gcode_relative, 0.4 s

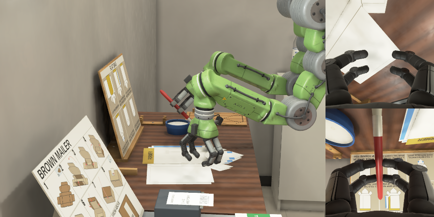R 525 -118 128, 71 -1 -71, 2 100 0, 8, tips 18 -13 130, 18 11 130, -18 11 130, -18 -13 130. L 409 271 51, 6 -5 -100, -78 63 -7, 44, tips 18 30 131, 18 -30 130, -18 -30 131, -18 30 130. Base. Camera 359 1881 617, 10 -97 -24, -99 -10 0

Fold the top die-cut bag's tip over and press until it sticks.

T1 G91 G1 X-25.0 Y49.1 Z-2.5 A0.1 B0.1 C6.0 S0.0
T2 G91 G1 X0.0 Y0.0 Z0.0 A0.0 B0.0 C0.0 S44.6
